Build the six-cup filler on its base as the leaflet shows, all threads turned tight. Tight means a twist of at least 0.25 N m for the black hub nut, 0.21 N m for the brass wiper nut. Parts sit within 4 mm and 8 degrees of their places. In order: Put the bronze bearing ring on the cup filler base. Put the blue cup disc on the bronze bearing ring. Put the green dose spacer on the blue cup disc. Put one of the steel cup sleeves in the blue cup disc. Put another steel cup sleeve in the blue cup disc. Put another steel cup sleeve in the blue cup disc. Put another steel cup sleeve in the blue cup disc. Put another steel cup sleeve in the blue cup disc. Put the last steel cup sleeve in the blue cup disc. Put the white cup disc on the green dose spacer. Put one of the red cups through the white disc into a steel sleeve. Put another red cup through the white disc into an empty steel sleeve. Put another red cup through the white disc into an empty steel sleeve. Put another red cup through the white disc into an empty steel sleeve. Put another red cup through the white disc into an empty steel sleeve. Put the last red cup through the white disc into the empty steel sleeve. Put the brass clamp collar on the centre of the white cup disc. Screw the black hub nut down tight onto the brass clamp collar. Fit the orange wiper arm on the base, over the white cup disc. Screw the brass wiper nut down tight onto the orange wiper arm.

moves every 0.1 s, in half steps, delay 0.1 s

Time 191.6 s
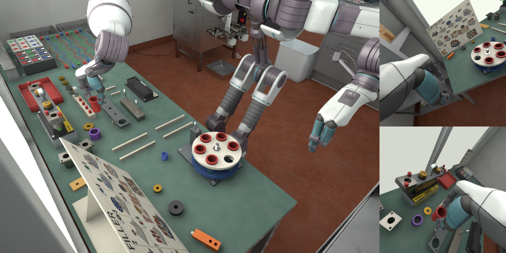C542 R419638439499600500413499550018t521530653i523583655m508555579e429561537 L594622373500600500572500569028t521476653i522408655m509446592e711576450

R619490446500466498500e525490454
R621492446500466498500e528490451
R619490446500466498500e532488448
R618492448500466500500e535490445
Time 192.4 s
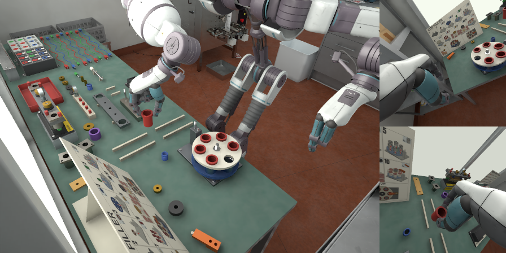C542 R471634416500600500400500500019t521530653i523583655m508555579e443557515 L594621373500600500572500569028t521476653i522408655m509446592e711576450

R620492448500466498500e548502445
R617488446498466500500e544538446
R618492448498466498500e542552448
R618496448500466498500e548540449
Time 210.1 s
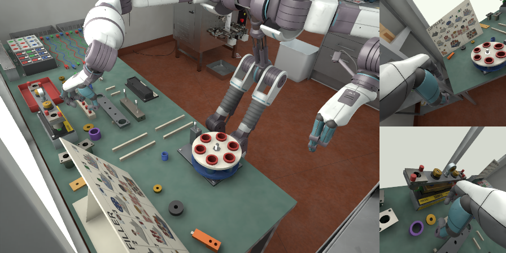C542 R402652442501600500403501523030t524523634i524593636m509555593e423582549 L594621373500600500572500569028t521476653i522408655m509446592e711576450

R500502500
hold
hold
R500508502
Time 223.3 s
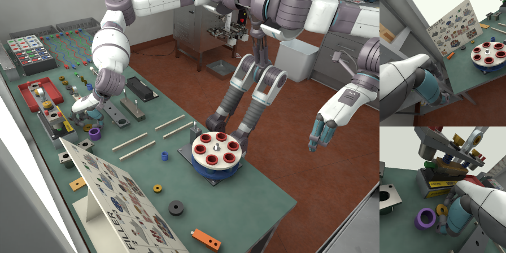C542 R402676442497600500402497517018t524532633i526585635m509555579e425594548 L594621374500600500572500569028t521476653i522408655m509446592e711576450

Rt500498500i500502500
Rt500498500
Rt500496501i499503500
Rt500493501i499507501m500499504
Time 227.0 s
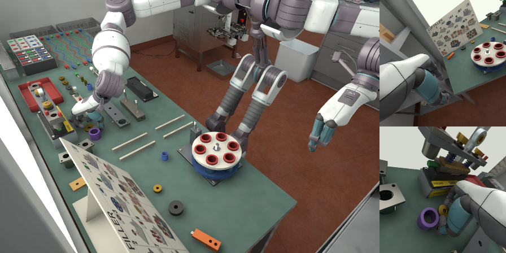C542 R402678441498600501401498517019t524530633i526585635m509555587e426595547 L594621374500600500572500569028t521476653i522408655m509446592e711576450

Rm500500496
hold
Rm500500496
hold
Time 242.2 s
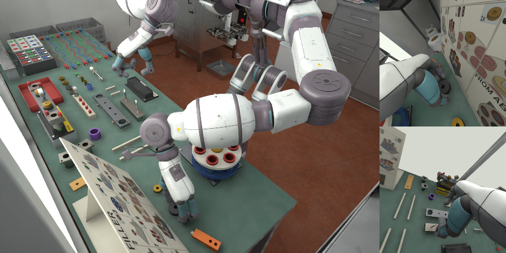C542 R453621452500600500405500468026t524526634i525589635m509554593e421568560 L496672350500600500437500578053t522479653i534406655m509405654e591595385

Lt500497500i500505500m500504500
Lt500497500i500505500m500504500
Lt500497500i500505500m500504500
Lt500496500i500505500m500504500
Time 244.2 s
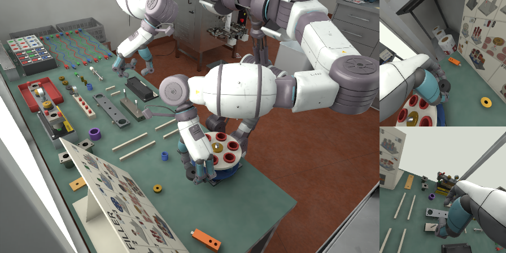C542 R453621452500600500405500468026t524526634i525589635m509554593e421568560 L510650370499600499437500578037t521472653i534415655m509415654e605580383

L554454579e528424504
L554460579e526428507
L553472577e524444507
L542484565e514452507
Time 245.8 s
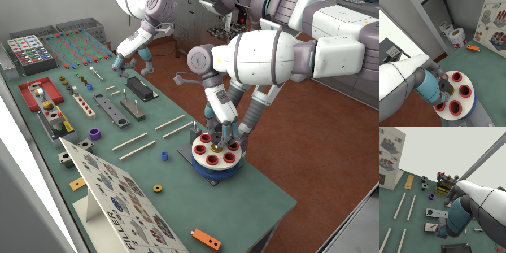C542 R453621452500600500405500468026t524526634i525590636m509554593e421568560 L529643398500600500437500578037t521472653i534415655m509415654e614561385

L502508500
L500506500
L500506500
L500508500
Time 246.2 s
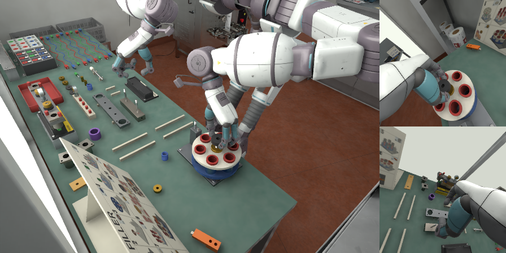C542 R453621452500600500405500468026t524526634i525590636m509554593e421568560 L529645398501600501437500578037t521472653i534415655m509415654e614561384

L500506500
L500504498
L500504500
L500502500
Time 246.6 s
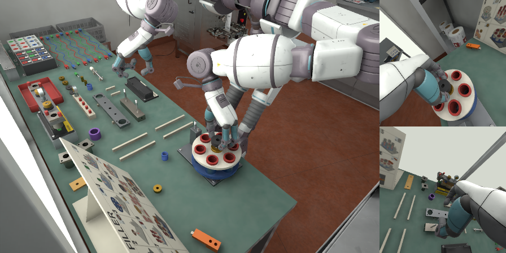C542 R453621452500600500405500468026t524526634i525590636m509554593e421568560 L529646398501600501437500578037t521472653i534415655m509415654e614562384

hold
hold
L500500500500506500500t503480496i498512497m500508498
L498502500500512500500t503483496i498510497m500506498
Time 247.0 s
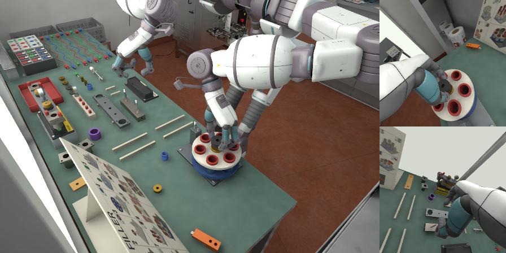C542 R453621452500600500405500468026t524526634i525590636m509554593e421568560 L529647398501600500438500578037t522472653i534415655m509415654e614562384

L498502500500522500500t502484497
L500502500498532502500t502485497i499509498m500505499
L500504502499546504500t502486497e542498507
L500504500500560502500t502487497i499509498m500504499
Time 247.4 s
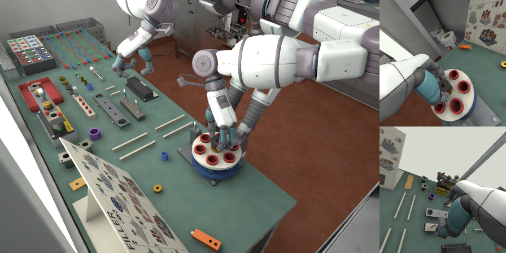C542 R453622452500600500405500468026t524526634i525590636m509554593e421568560 L529647398501600500454501589038t522472653i534414655m509414654e617563385

L498500500500580502500t502488498i499509498
L500500500500590502500
L500498500500562502500t502488498
hold
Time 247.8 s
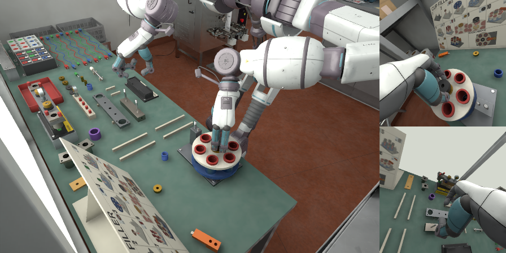C542 R454621452500600500405500468026t524526634i525590636m509554593e421567560 L529648398501600500510500600038t522473653i534414655m509414654e635565388

Lt501488498i499508498
L497500503500500502500
hold
Lt502489498
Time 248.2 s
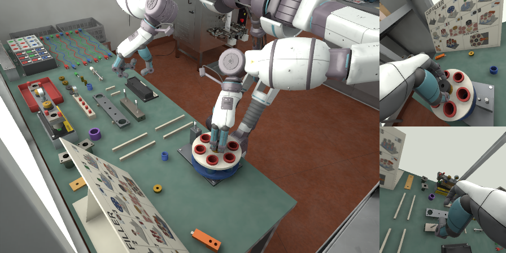C542 R453621452500600500405500468026t524526634i525590636m509554593e421567560 L529648398500600500514500599038t521473653i534414655m509414654e639566389

L498500502500506500500
L498500502500512500500
L500502502500520500500
L502502502500530500500
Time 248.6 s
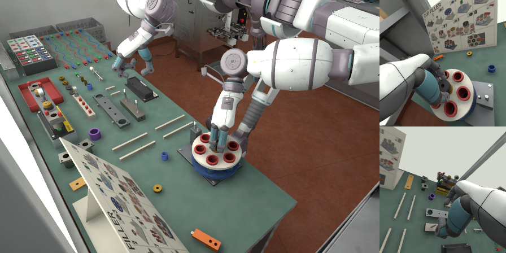C542 R453621452500600500405500468026t524526634i525590636m509554593e421567560 L529648398500600499521500598038t521473653i534414655m509414654e641566390

L502502502502546502500
L502502502502558502500
L502502502500570502500
L502504502500576502500
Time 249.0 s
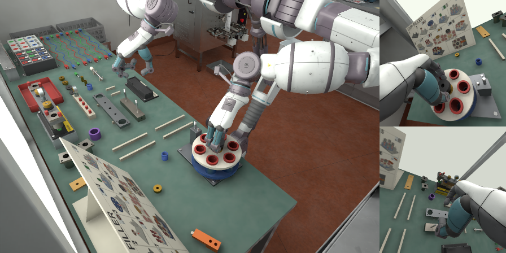C542 R453621452500600500405500468026t524526634i525590636m509554593e421567560 L529648398500600500555500584038t522472653i534414655m509414654e653570394

L502502502500566502500
L502502502502536502500
hold
hold
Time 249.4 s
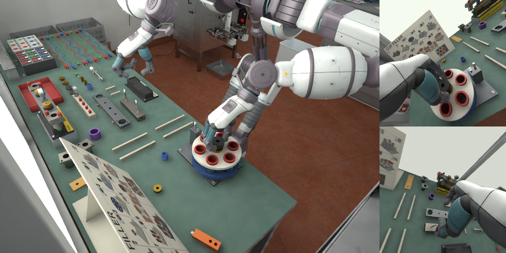C542 R453621452500600500405500468026t524526634i525590636m509554593e421567560 L529648398500600499582501557038t522472653i534413655m509414654e664573400

hold
L502502502500528500500
L502502502502554498500
L504502501502564500500
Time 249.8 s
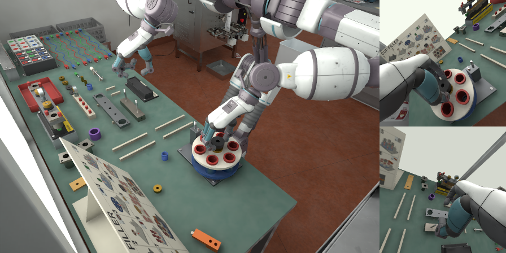C542 R453621452500600500405500468026t524526634i525590636m509554593e421567560 L529648398500600499589501545038t522472653i534413655m509414654e666574401

L504504501502562500500
L502502502502560500500
L502502502502560500500
L504502501502562500500e478488484
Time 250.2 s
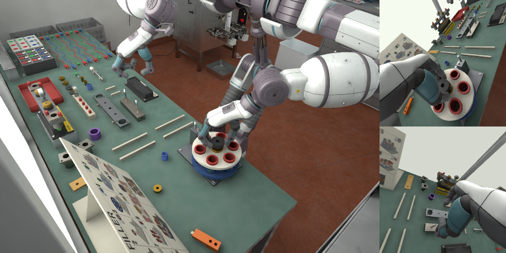C542 R453621452500600500405500468026t524526634i525590636m509554593e421567560 L529648398500600499600500501038t522472653i534413655m509414654e668574402

L504502501502564500500
L502502502502564498500
L502502502503570497500t500491498
L502502500502580498500
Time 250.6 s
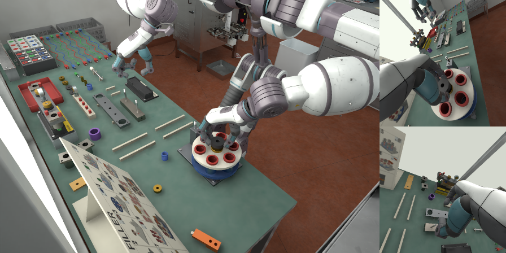C542 R453621452500600500405500468026t524526634i525590636m509554593e421567560 L529648398499600499589500454038t522472653i534413655m509413654e662572398

L502502500502588498500
L502502502501594496500
L502502500501598496500e396482463
L502502500499600496500
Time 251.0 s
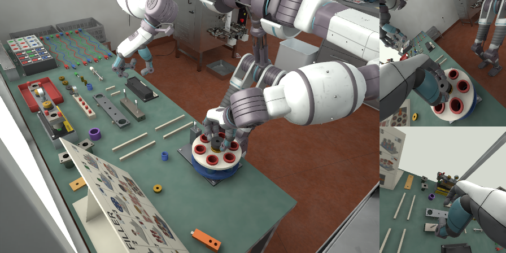C542 R453621452500600500405500468026t524526634i525590636m509554593e421567560 L529648398498600500541500409038t520472653i534414654m509413654e646570391

L500500500499600496500e394482473
L500500500499600496500
L500500500499600496500e401484484
L500500500497600497500t503489499e410472490
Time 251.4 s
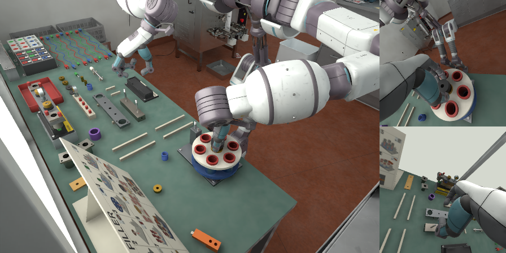C542 R453621452500600500405500468026t524526634i525590636m509554593e421567560 L529648398498600501468500405038t520473653i534414654m509414654e625566386

L500500500498600498500
L500500500498600498500e434482498
L500500500498600498500
L500500500498600498500e465480501
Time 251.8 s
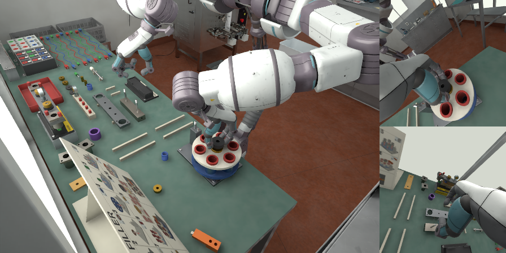C542 R453622452500600500405500468026t524526634i525590636m509554593e421567560 L529648398499600501412500453038t522473653i534414654m509414654e609562384

L500500500498586498500
L498500500498550498500
hold
hold
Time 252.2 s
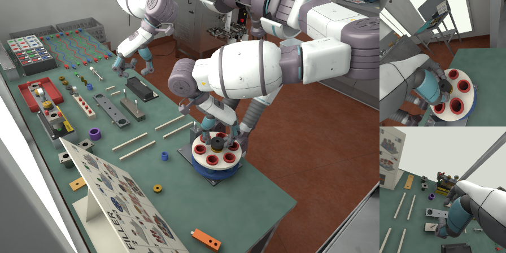C542 R453621452500600500405500468026t524526634i525590636m509554593e421567560 L529648398500600500400500502038t522473653i534414654m509414654e604560384

L500500498500496500500t500490498i499507499
L500500500500492500500t500496499i500503499m500502499
L498500500500482500500t501500500i500499500m500499500
L498500498500468500500t501501500
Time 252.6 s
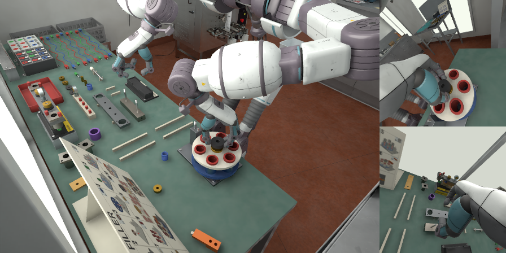C542 R453621452500600500405500468026t524526634i525590636m509554593e421567560 L529648398500600500400500498039t522473653i534413655m509414654e604560384

L500500498500438500500e512502499
L500500498500410500500t501501500i500499500m500500499
L500500498502398500500t500502500i500498500m500499500e541514500
L502502500502394502500t500503500i500496500m500497500
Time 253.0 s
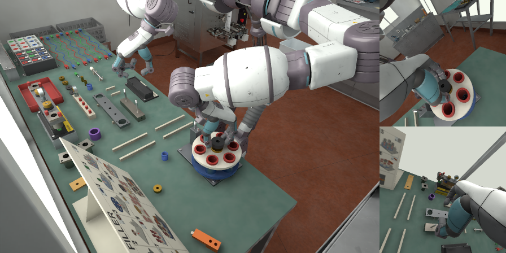C542 R453621452500600500405500468026t524526634i525590636m509554593e421567560 L529648398500600499414500449042t522474653i534411655m509412654e606561384

L502500500500394502500m500497500e575514505
L502500498500394502500i500498500m500497500
L502498500502394502500e593510513
L504500499502394502500t499500500
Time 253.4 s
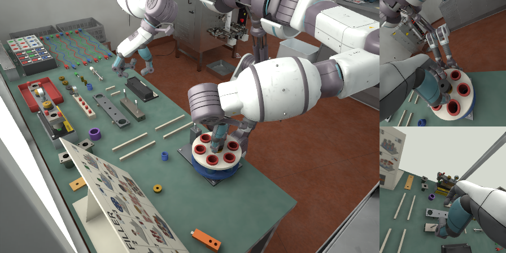C542 R453621452500600500405500468026t524526634i525590636m509554593e421567560 L529648397501600499475499403048t522477653i534408655m509409654e620564385

L502498500501394504500t499499500
L504500499501396504500e617518532
L504500501501398504500
L502498502501402504500
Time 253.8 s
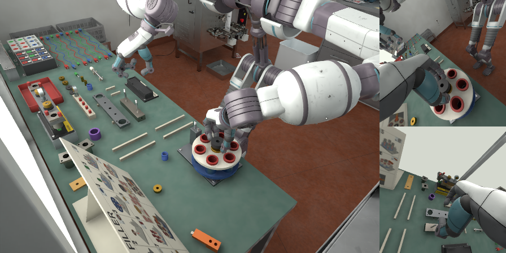C542 R453622452500600500405500468026t524526634i525590636m509554593e421567560 L529648397502600499551499414047t521476653i534408655m509408654e642567390

L502498502501412504500
L502500502501424504500
L500500502499430504500
L500498502498432502500
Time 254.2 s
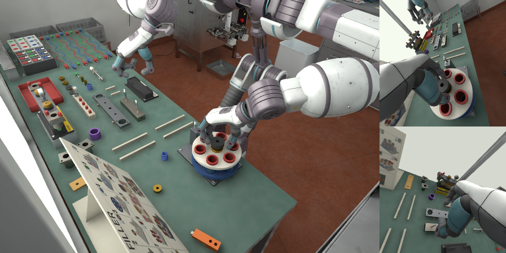C542 R453621452500600500405500468026t524526634i525590636m509554593e421567560 L529648397501600500592499460047t521476653i534408655m509408654e660572397

L500500502500436502500
L500500502500438502500
L500500502498438500500
L500498502498438500500
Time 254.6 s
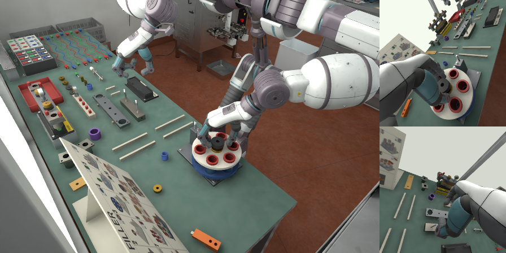C542 R453621452500600500405500468026t524526634i525590636m509554593e421567560 L530648398501600501600499508047t521476653i534408655m509408654e667574401

L498500502498438502500
L498500502498436500500
L498498502498430500500
L498498502498426500500e453486473
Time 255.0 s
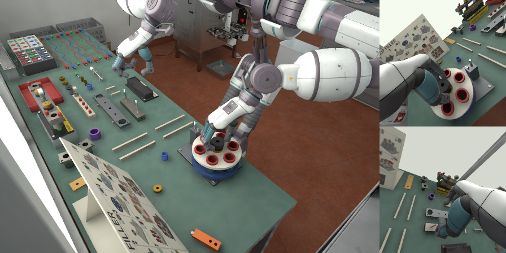C542 R453621452500600500405500468026t524526634i525590636m509554593e421567560 L530648398500600501585499553047t521476653i534408655m509408654e667575401

L497500503498422500500
L496500501498414498500e408476454
L497502503498408498500
L496498501497400497500e367474451
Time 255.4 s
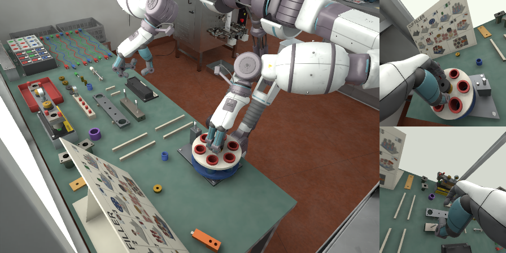C542 R454621452500600500405500468026t524526634i525590636m509554593e421567560 L529648398499600501539499592047t521476653i534408655m509408654e654571394

L496500501499396496500e358470457
L496498501499398496500e364474468
L498500500499400496500
L498500500499398496500e395498486
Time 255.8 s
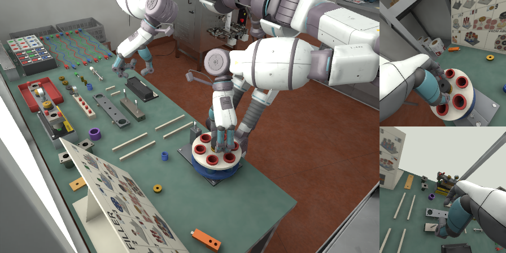C542 R453622452500600500405500468026t524526634i525590636m509554593e421567560 L529648398498600501465499594047t521476653i534408655m509408654e627566386

L498500500501402496500e409480493
L498498500501438496500
L498498502499478496500
hold
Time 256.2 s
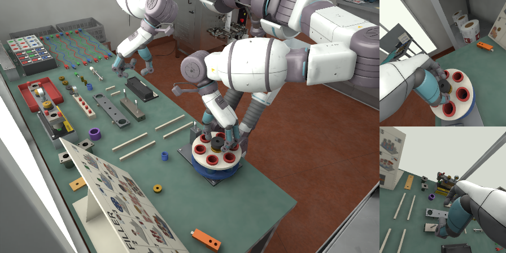C542 R453622452500600500405500468026t524526634i525590636m509554593e421567560 L529648398499600500420499560047t521476653i534408655m509408654e611564384

hold
L502500500502504500500t500498500i500502500m500502500
L500500498500508500500t500495500i500505500m500505500e500492502
L500500500500516500500t500495500i500505500
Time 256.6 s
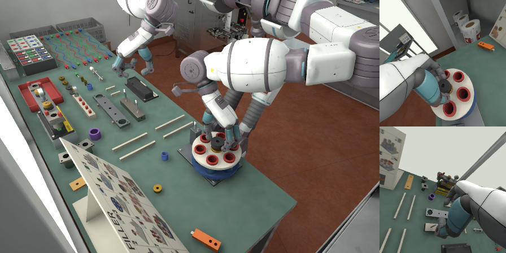C542 R453621452500600500405500468026t524526634i525590636m509554593e421567560 L529648398500600500421500562045t521475653i534409655m509409654e610564384

L500500500500530500500t500495500i500505500m500505500
L502502502500560500500t500500499i500501500m500501500
L502500500500590500500t500496499i499502499m500501499e571494507
L502500502500602502500t500491498i499504499m500504499
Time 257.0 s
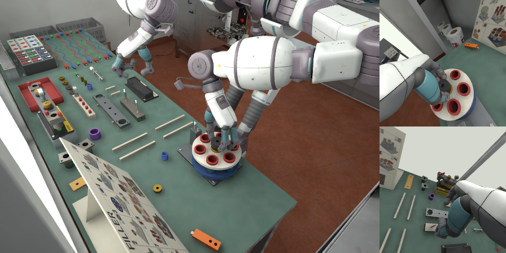C542 R453622452500600500405500468026t524526634i525590636m509554593e421567560 L529648398500600500446500584040t522472653i534412655m509412655e615563384

L502500502500604502500t500487498i499506499m500505499e621512521
L504498499500604502500t500489498m500505499
L504500499500602502500t500489498m500506498
L504500499501596504500
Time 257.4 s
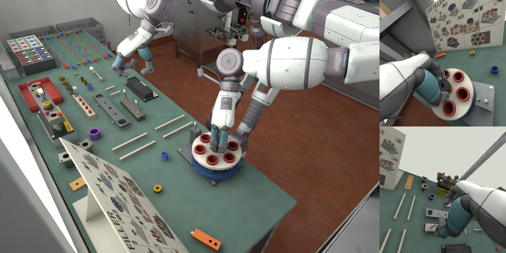C542 R453621452500600500405500468026t524526634i525590636m509554593e421566560 L529648398502600500521499598038t522471653i534413655m509412654e637565389

L504500499501590504500
L504500499501584504500
L504500499503576503500
L502500500503572503500
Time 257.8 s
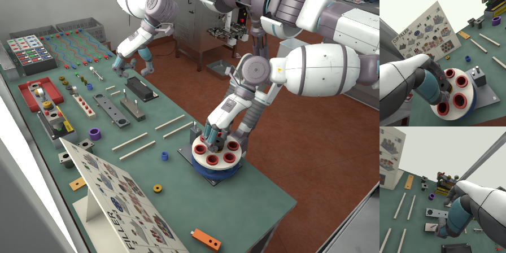C542 R453621452500600500405500468026t524526634i525590636m509554593e421567560 L529648398501600499577499564037t522470653i534412655m509412654e660571398

L502500500502568502500
L502500500502564502500
L502500500502562502500
L502500500502560502500
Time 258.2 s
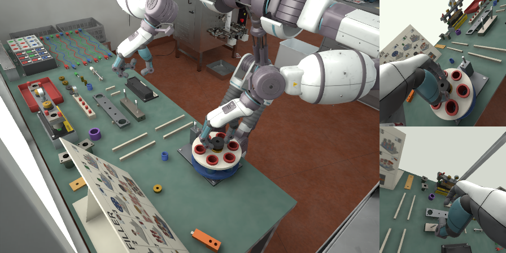C542 R453621452500600500405500468026t524526634i525590636m509554593e421567560 L529648398501600499598500519037t522470653i534412655m509412654e667574402

L502500498502562500500
L502500498502564500500
L500500500504564499500
L500500500504568499500e455484473
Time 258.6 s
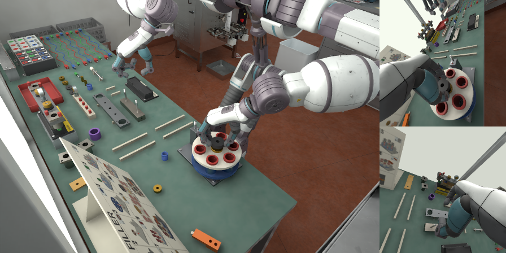C542 R453621452500600500405500468026t524526634i525590636m509554593e421567560 L529648398500600499596500473037t522470653i534412655m509412654e665573400

L500500500502572500500
L500500500500578498500
L500500500502590498500e410480462
L500500500502600498500
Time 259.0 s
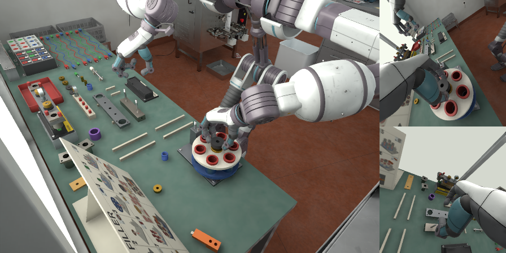C542 R453621452500600500405500468026t524526634i525590636m509554593e421567560 L529648398499600499566500425037t521470653i534413655m509412654e654570394

L498500500500604498500e390478464
L498500500500606498500
L498500500499606496500e393484476
L498500502497604497500e398480483
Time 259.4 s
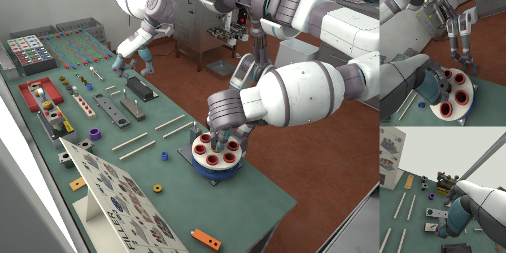C542 R453622452500600500405500468026t524526634i525590636m509554593e421567560 L529648397499600501494501400037t521471653i534413655m509412654e632566387

L498500502498604498500
L498500502498606498500e415474494
L498500502498606498500e424468498
L498500502498604498500
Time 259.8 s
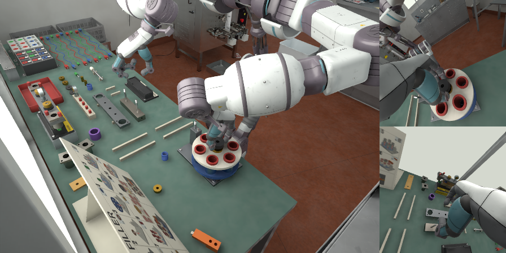C542 R453622452500600500405500468026t524526634i525590636m509554593e421567560 L529648397499600501425500434037t522471653i534414655m509413654e613563384

L498500502496604499500e457484501
L500500502496596499500
L500498502498558498500
hold
